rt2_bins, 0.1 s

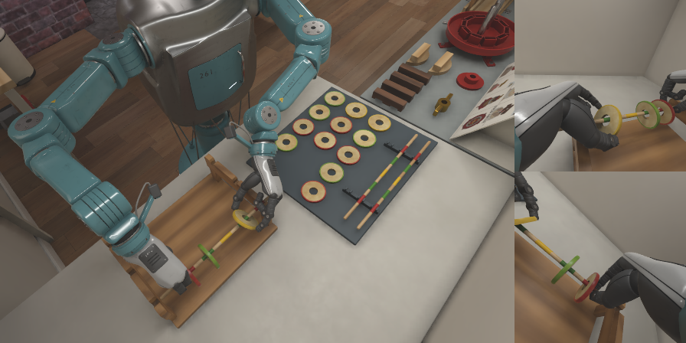R 661 -426 104, 0 0 -100, 99 12 0, 0, tips 16 37 124, 16 56 125, 6 44 67. L 638 -236 104, 10 -77 -63, -99 -13 0, 41, tips 15 -8 124, 15 -84 126, 6 -43 67. Base. Camera 921 -379 742, -47 30 -83, 62 78 -7

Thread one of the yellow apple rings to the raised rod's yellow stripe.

0 128 128 128 128 128 128 255 128 128 128 128 128 128 128 128 128 128 128 128 128 128 128 150 128 130 128 128 126 128 128 128 128 128 128 128
